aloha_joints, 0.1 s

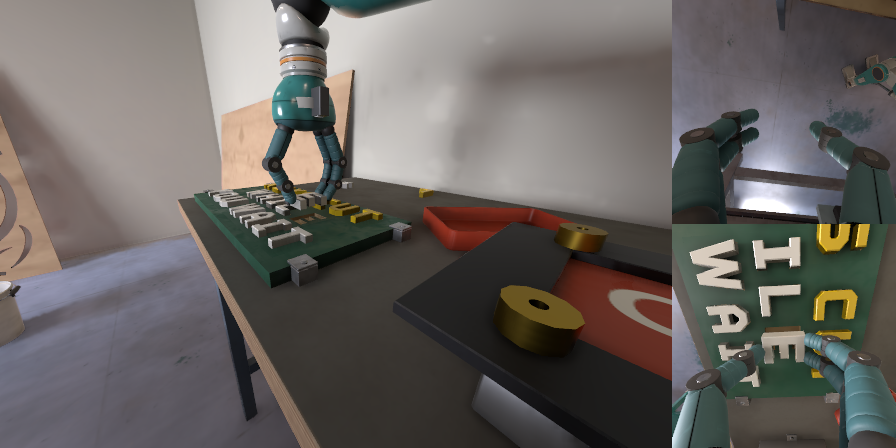R joints 121 5 -71 54 89 -93 106, 487 186 59, 0 1 -100, 85 -53 -1, 42, tips 0 -30 145, 12 29 147, -12 29 147. L joints 80 142 -76 98 -58 78 -139, 251 636 153, 0 0 -100, -43 -90 0, 56, tips 0 37 145, 12 -35 147, -12 -36 146. Torso joints 386. Base. Camera 183 31 130, 88 32 -34, 34 -94 0
[1.405, 2.487, -1.328, 1.714, -1.005, 1.366, -2.427, 0.44, 0.000, 0.037, 0.145, 0.012, -0.035, 0.147, -0.012, -0.036, 0.146, 2.119, 0.096, -1.232, 0.948, 1.551, -1.620, 1.854, 0.33, 0.000, -0.030, 0.145, 0.012, 0.029, 0.147, -0.012, 0.029, 0.147, 0.386, 0.000, 0.000, 0.000]

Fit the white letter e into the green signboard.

[1.405, 2.487, -1.328, 1.714, -1.005, 1.366, -2.427, 0.44, 0.000, 0.037, 0.145, 0.012, -0.036, 0.147, -0.012, -0.036, 0.146, 2.103, 0.095, -1.238, 0.958, 1.541, -1.609, 1.860, 0.21, 0.000, -0.016, 0.141, 0.012, 0.018, 0.144, -0.012, 0.019, 0.145, 0.386, 0.000, 0.000, 0.000]
